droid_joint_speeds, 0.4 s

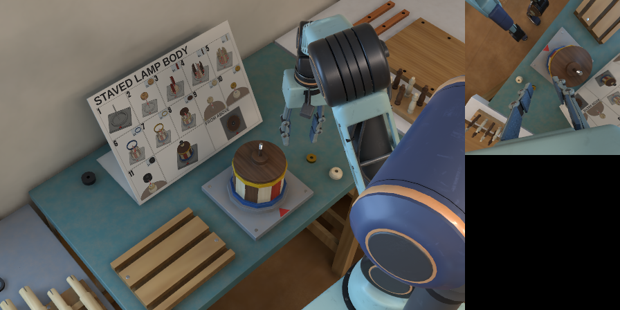R joints -21 24 -50 117 24 50 -13, 415 -148 1008, 0 0 -100, 50 87 0, 51. Torso joints 394. Base. Camera -162 518 2028, 48 -39 -78, -62 -78 1

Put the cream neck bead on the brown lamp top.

[0.71, 0.40, 0.27, 0.04, 0.46, -0.32, -0.81, 0.63, 0.000, 0.000, 0.000, 0.000]
